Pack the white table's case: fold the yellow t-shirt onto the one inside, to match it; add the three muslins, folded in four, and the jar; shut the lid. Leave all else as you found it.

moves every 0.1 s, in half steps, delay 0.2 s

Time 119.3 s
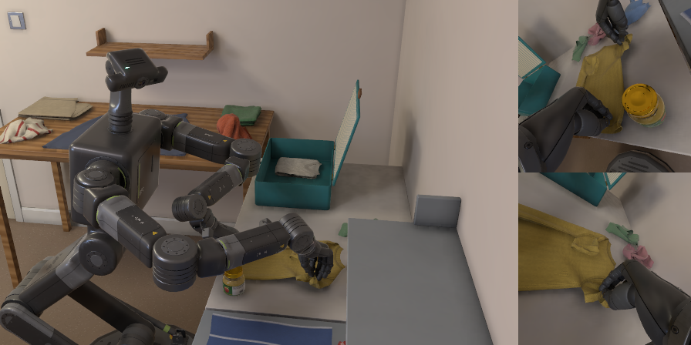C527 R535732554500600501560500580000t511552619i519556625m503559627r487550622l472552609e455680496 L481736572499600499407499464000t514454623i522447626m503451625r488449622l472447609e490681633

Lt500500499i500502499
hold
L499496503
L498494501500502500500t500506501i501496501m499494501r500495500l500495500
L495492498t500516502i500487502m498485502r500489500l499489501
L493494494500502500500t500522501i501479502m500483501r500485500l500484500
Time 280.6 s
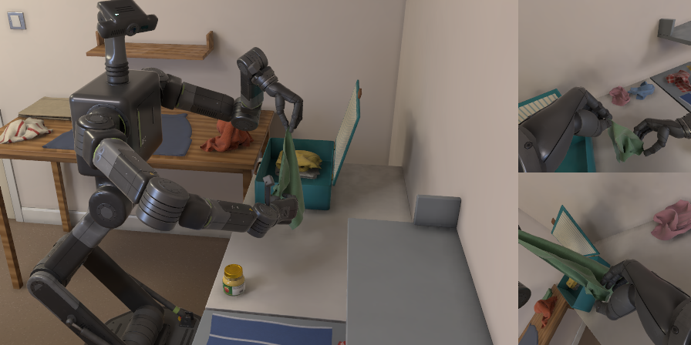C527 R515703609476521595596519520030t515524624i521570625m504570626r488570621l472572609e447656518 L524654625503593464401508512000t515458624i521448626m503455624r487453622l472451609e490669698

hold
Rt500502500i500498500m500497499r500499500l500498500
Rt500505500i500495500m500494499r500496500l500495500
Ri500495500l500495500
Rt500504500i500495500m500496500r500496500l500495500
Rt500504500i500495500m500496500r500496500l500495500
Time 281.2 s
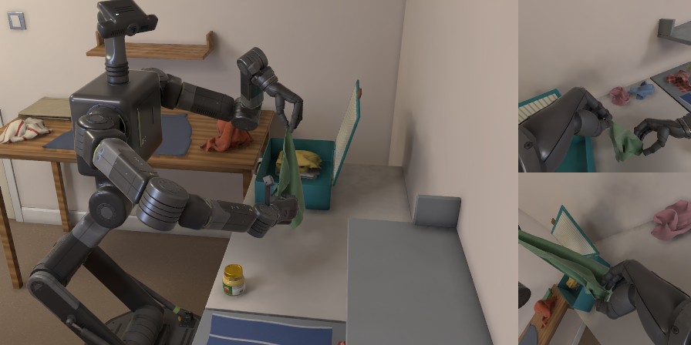C527 R515703609476521595596519520023t515527624i521566625m504565625r488568621l472569609e447656518 L524654625503593464401508512000t515458624i521448626m503455624r487453622l472451609e490669698

R499498503i500495500m500496500r500496500l500495500
Rt500504500i500495500m500496500r500496500l501495500
Rt500504500i500495500m500496500r500496500l501495500
Rt500504500i500494500m500496500r500496500l500495500
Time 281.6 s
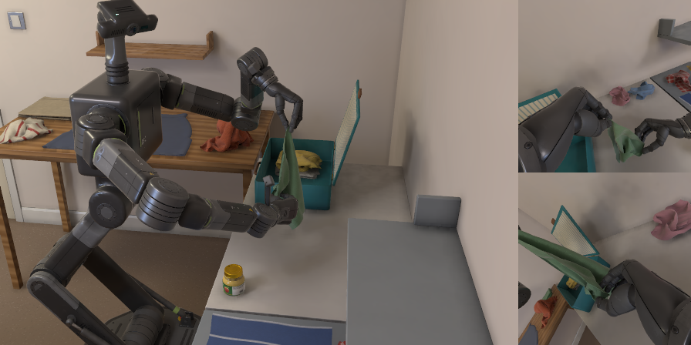C527 R515703609476521595596519520013t515532624i521560626m504560625r488563621l472563609e447656518 L524654625503593465401508512000t515458624i521448626m503455624r487453622l472451609e490669698

Rt500504500i500494500m500496500r500496500l500495500
Rt500504500i500494499m500496500r500496500l500495500
Rt500504500i500494499m500496500r500496500l500495500
Rt500504500i500495499m500496500r500496500l500495500
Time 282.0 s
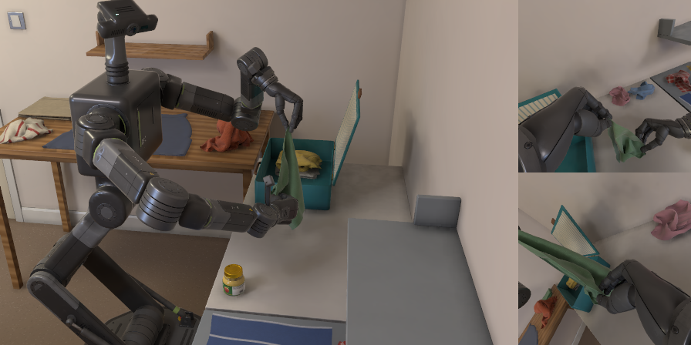C527 R515703609476521595596519520003t515537624i521553626m504555625r488558621l472556609e447656518 L524654625503593465401508512000t515458624i521448626m503455624r487453622l472451609e490669698

Rt500505500m500496500r500496500l500495500
Rt500507500i500496499m500495500r500496500
Rt500508499m500495500r500496500
Rt501508497i499495498m500498499r500495500
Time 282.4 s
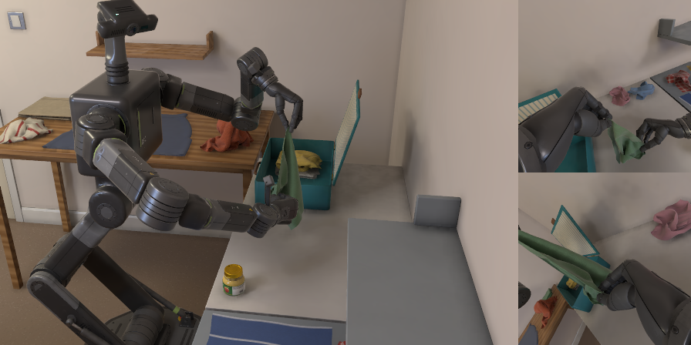C527 R515703610476521595596519520000t515539625i521551626m504551625r488553621l472550609e447656518 L524654625503593465401508512000t515458624i521448626m503455624r487453622l472451609e490669698

Rt502525490i498486494m500493496
Rt505538480i497478489m501490493
Rt506543476i497475488m501488493
hold
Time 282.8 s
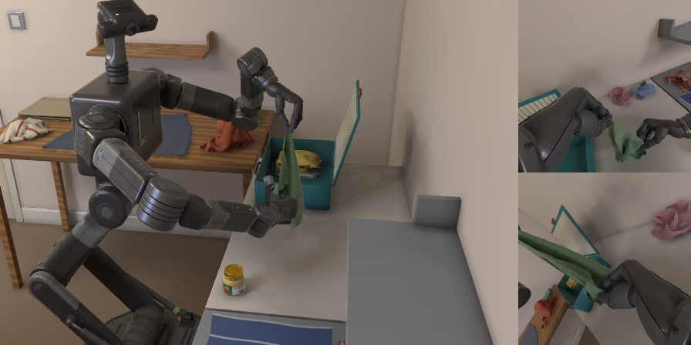C527 R515703610476521595596519520000t515541625i522551626m503550626r488547621l472549609e447656518 L524654625503593465401508512000t515458624i521448626m503455624r487453622l472451609e490669698

hold
R501498502
hold
hold
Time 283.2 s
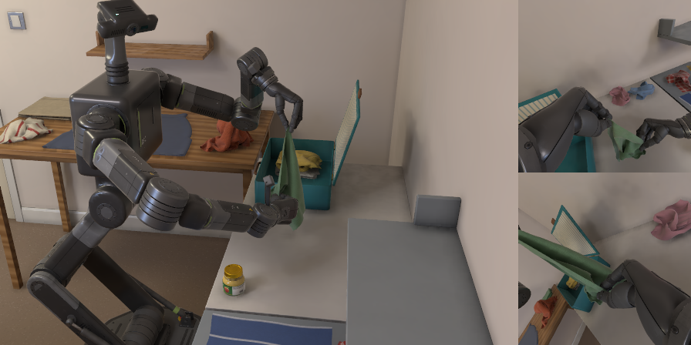C527 R515703610476521595596519520000t517542625i522551626m508551626r488547621l472549609e447656518 L524654625503593465401508512000t515458624i521448626m503455624r487453622l472451609e490669698

R499496503
R500496504
R500498504
hold
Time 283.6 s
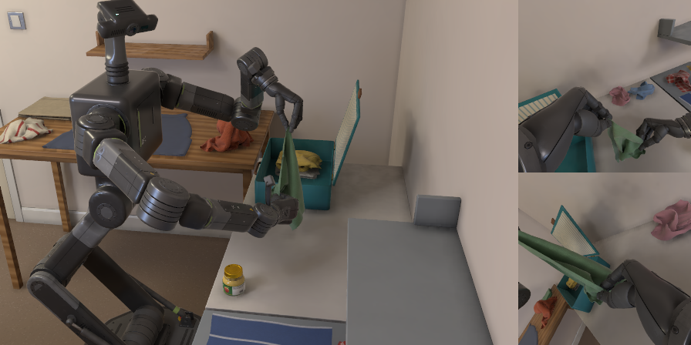C527 R515703610476521595596519520000t517542625i522551626m508551626r488547621l472549609e447656518 L524654625503593465401508512000t515458624i521448626m503455624r487453622l472451609e490669698

R501498502
hold
hold
hold
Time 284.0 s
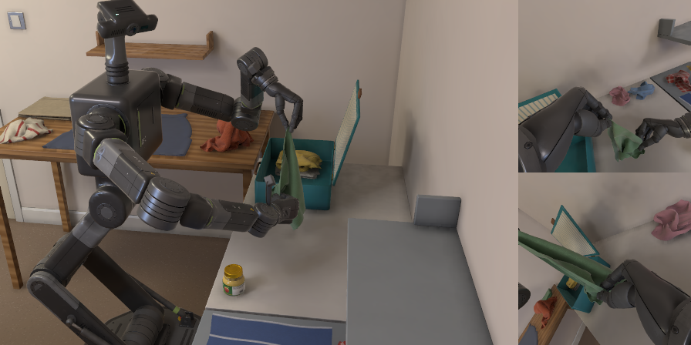C527 R516703610476521595596519520000t517542625i522551626m508551626r488547621l472549609e447656518 L524654625503593464401508512000t515458624i521448626m503455624r487453622l472451609e490669698

R495492483490508491500 L499498503
R494486464482514483500 L500500504498500501500e500496515
R492480449478520479500 L498500505496500500500e499494524
R493476451478520479500 L498500505494500500500e498496527
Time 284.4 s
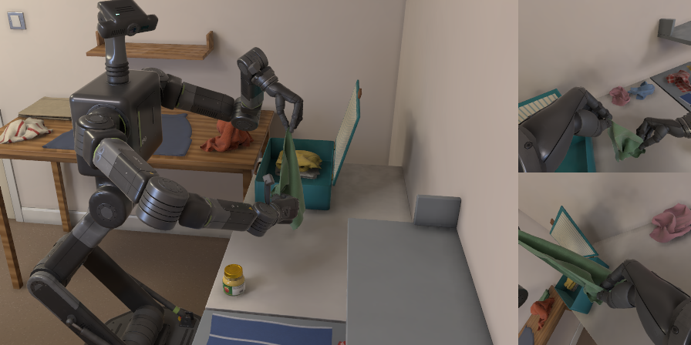C527 R516703608480525595597517516000t517542625i522551626m508551626r488547621l472549609e447656517 L524654625503593464401508512000t515458624i521448626m503455624r487453622l472451609e490669698

R495472455478520479500 L498502505494502500500
R494468459478518477500 L500504504
R494466459478518477500 L500504504496500500500
R494462459478518479500 L500504504496500500500
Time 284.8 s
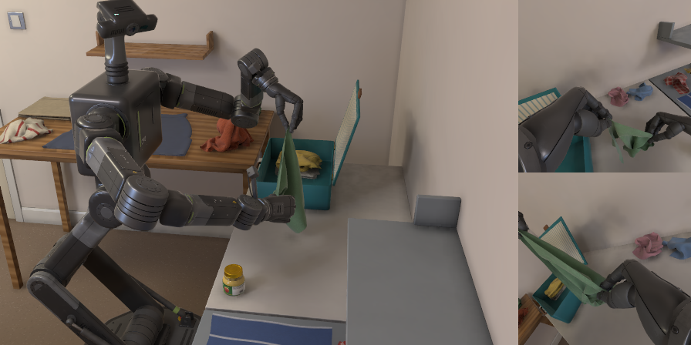C527 R515699598497540591600504502000t516542625i522550626m508551626r488547621l472549609e437651510 L524655625503592461401508512000t515458624i521448626m503455624r487453622l472451609e490668702

R495460461478520479500 L499504507494500500500
R495460465477518481500 L499506507
R495458472477514490500 L499508507494500502500
R498454475474510500500 L498508505494500502500
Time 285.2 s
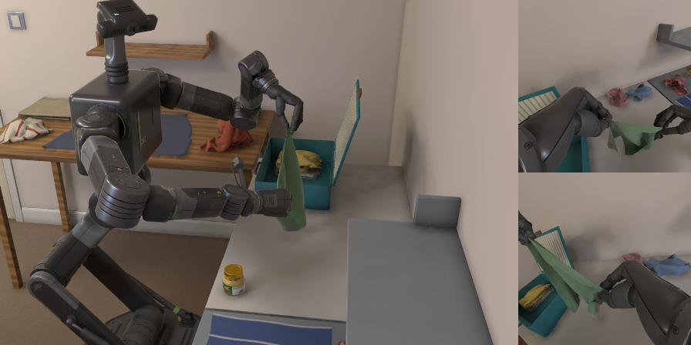C527 R515693590515553583599488489000t516542625i521550626m508550626r488547621l472549609e429647505 L524656626502591458401508512000t515458624i521448626m503455624r487453622l472451609e489671703

R500450474473508507500e505384513 L499512507494500500500
R500446474471506509500e503370523 L499514507494500500500
R498442475472506511500e501368534 L499516507494500500500
R499440477473506509500e497378540 L498516505
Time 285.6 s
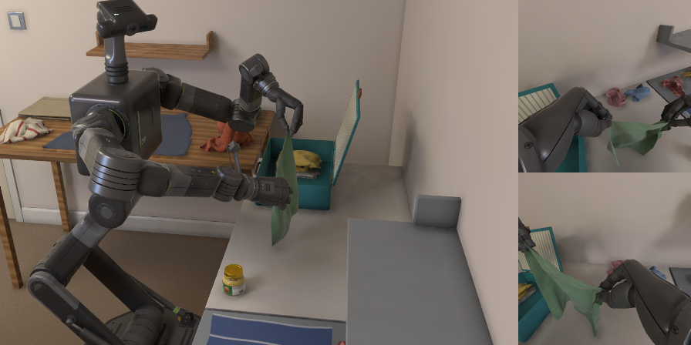C527 R516685583521566572598486484000t516541625i521550626m508550626r488547621l472549609e427631505 L524658626502589455401508512000t515458624i521448626m503455624r487453622l472451609e487673705

R502440478475508508500e490408534 L498518505496500500500
R503436480473508509500e483428528 L499520507496500500500
R501428480472506511500e482432529 L500524506494500500500
R499438487478504509500e484446526 L500520504
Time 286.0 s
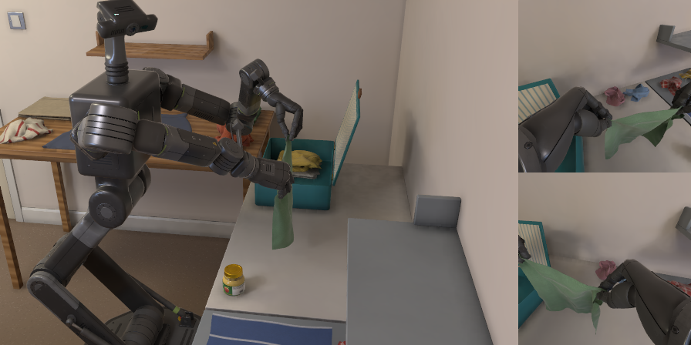C527 R516674578520579559598489482000t516541625i521551626m508550626r488547621l472549609e425609511 L524662627501588452401508512000t515458624i521448626m503455624r487453622l472451609e485677707

R499464496e493470516
R496492501497500503500e500492504
hold
hold
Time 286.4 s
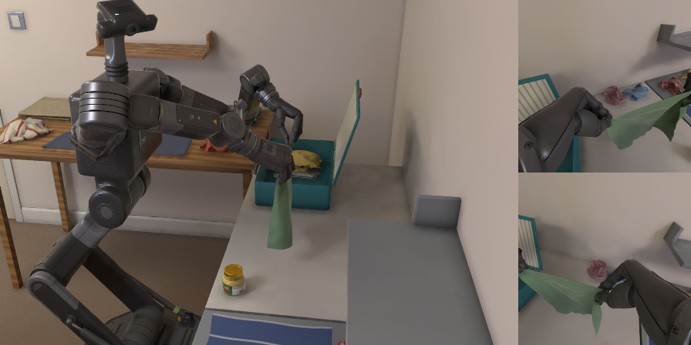C527 R516665575517586548598492480000t516541625i521551626m508550626r488547621l472549609e422599515 L524665627501587450401508512000t515458624i521448626m503455624r487453622l472451609e483681709

hold
hold
hold
hold
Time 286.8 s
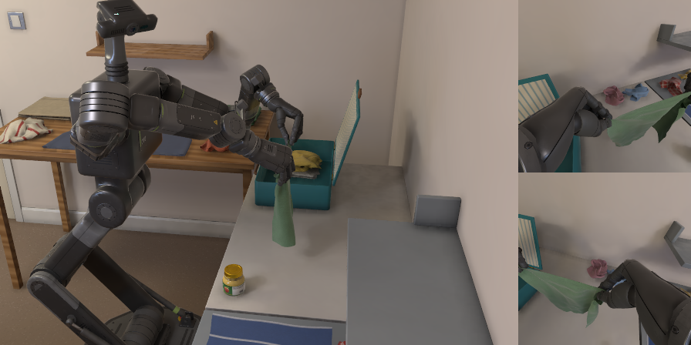C527 R516665575516586548598492481000t516542625i521551626m508550626r488547621l472549609e423599515 L524665627501587450401508512000t515458624i521448626m503455624r487453622l472451609e483681709

hold
hold
hold
L497498503
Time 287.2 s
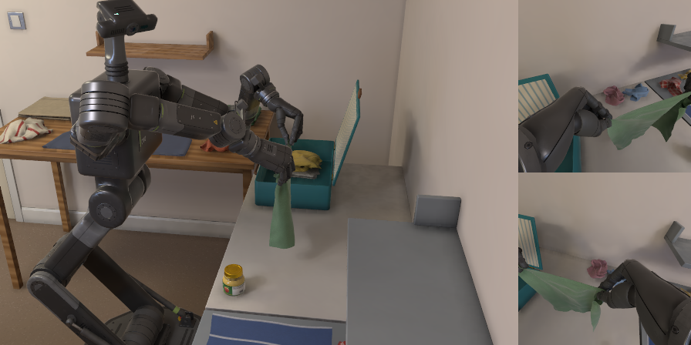C527 R516665575516586548598492481000t516542625i521551626m508550626r488547621l472549609e423599515 L524665627501587450401508512000t515458624i521448626m503455624r487453622l472451609e483681709

hold
hold
hold
hold
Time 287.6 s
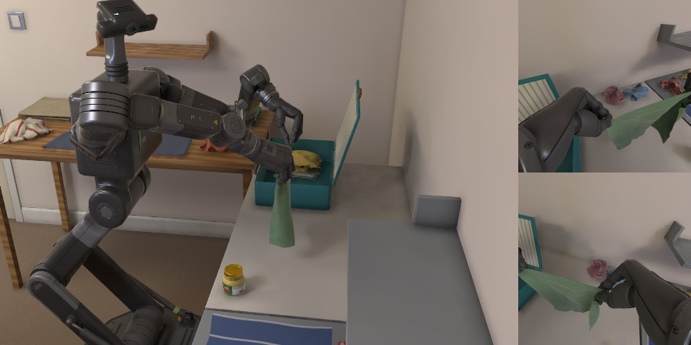C527 R516665575516586548598492481000t516542625i521551626m508550626r488547621l472549609e423599515 L524665627501587450401508512000t515458624i521448626m503455624r487453622l472451609e483681709

hold
hold
hold
hold
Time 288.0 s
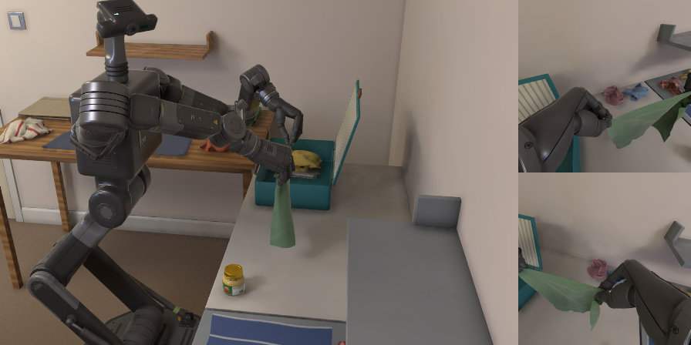C527 R516665575516586548598492481000t516542625i521551626m508550626r488547621l472549609e423599515 L524665627501587450401508512000t515458624i521448626m503455624r487453622l472451609e483681709

hold
hold
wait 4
R464504486494500502500e471530471 L464504485503500503500
R432512471490498506500e444560447 L431512468509502505500
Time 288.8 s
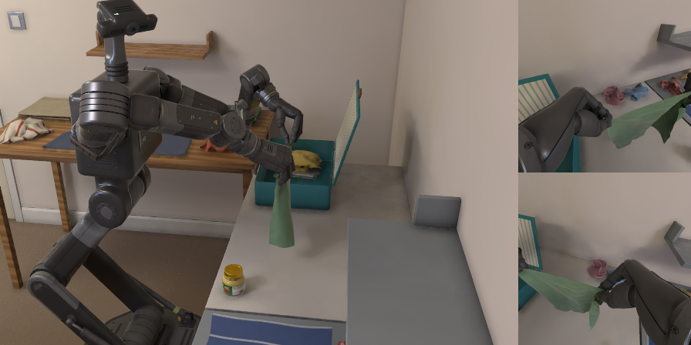C527 R516665575516586548598492481000t516542625i521551626m508550626r488547621l472549609e423599515 L524665627501587450401508512000t515458624i521448626m503455624r487453622l472451609e483681709

R416518463487496510500e432578439 L414518459513504506500
R424520468487496510500e445572453 L425520463515504505500
R443524478487496510500e464556469 L443524476515504505500e511486480
R461526488489496509500e480540482 L460526486513504506500e512476497
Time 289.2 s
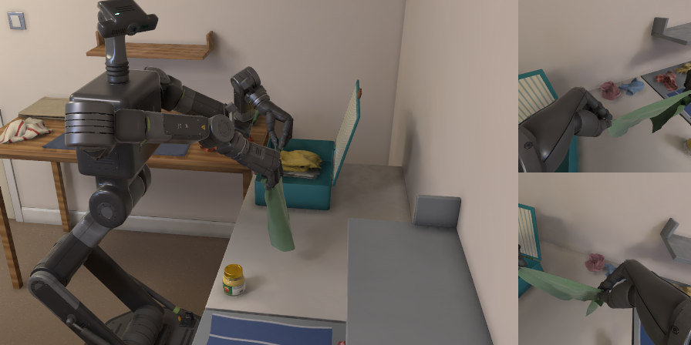C527 R506667570513589544598495482000t516542625i521551626m508550626r488547621l472549609e414608507 L514668623498589454401505513000t515458624i521448626m503455624r487453622l472451609e484681705

R478528498492498507500e493532488 L477528496e509476518
R486532503e500534489 L486532502503500503500e503486525
R493536503e503536490 L491534504e496500523
R495536504e505534491 L494534502e490512519
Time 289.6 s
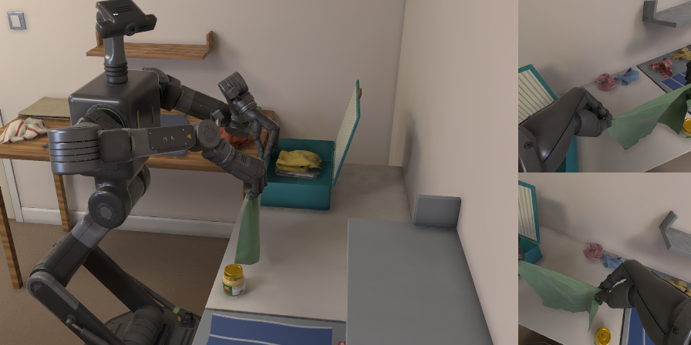C527 R497673566507593537599499484000t516542625i521551626m508550626r488547621l472549609e409617503 L505673619495592462401501515000t515458624i521448626m503455624r487453622l472451609e485678703

R501534508e513528495 L501534508
R509528516e523522499 L509530516
R521526526e542512507 L520528529
R529526536 L529528536
